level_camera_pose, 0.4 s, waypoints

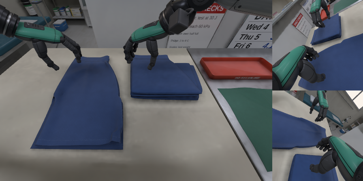R 12 224 314, -8 100 3, -91 -8 41, 60, tips 15 10 124, 21 84 125, 4 85 125, -12 85 121, -28 87 109. L -241 229 321, 8 100 6, -87 10 -49, 60, tips 15 -10 124, 21 -85 126, 4 -85 126, -12 -85 122, -27 -85 110. Base. Head 0 36. Camera 374, 0 76 65, 100 0 0
R503556328492600503409492541060t500500500i500500500m500500500r500500500l500500500 L440557330508600506413510451060t500500500i500500500m500500500r500500500l500500500 B500500500 E500500

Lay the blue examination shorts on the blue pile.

R478575326493600500400493502060 L422576327508600502400508496060l499498499
